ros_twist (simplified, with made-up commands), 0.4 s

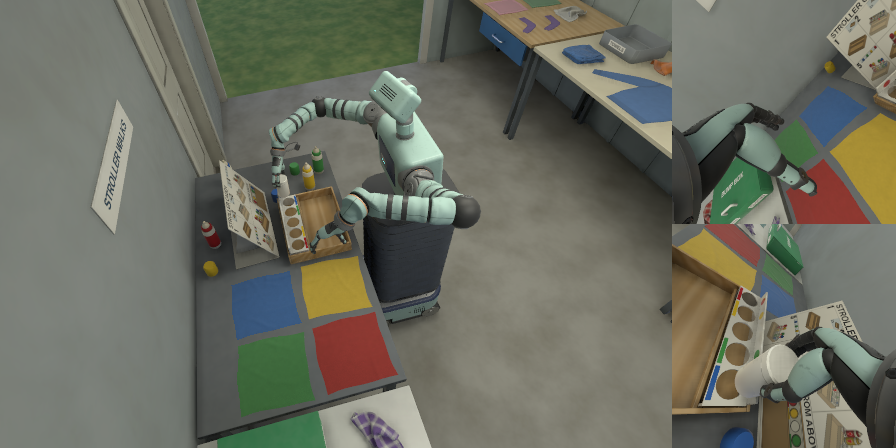R 524 -168 205, 1 -1 -100, 49 87 0, 46, tips 14 10 104, 17 70 105, 3 67 105. L 413 379 397, 0 0 -100, -100 0 0, 81, tips 13 10 103, 18 -89 104, 3 -90 105. Base. Camera 497 1088 1356, -10 -63 -77, -97 24 -7

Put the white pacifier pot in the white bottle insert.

right_twist: {linear: {x: -0.033, y: 0.168, z: 0.001}, angular: {x: 0.00, y: 0.01, z: 0.38}}
right_gripper: {position: 0.031}
right_thumb: {thumb_x: 0.000, thumb_y: 0.000, thumb_z: 0.000}
right_index: {index_x: 0.000, index_y: 0.000, index_z: 0.000}
right_middle: {middle_x: 0.000, middle_y: 0.000, middle_z: 0.000}
left_twist: {linear: {x: 0.000, y: 0.000, z: 0.000}, angular: {x: 0.00, y: 0.00, z: 0.00}}
left_gripper: {position: 0.081}
left_thumb: {thumb_x: 0.000, thumb_y: 0.000, thumb_z: 0.000}
left_index: {index_x: 0.000, index_y: 0.000, index_z: 0.000}
left_middle: {middle_x: 0.000, middle_y: 0.000, middle_z: 0.000}
cmd_vel: {linear: {x: 0.000, y: 0.000}, angular: {z: 0.000}}
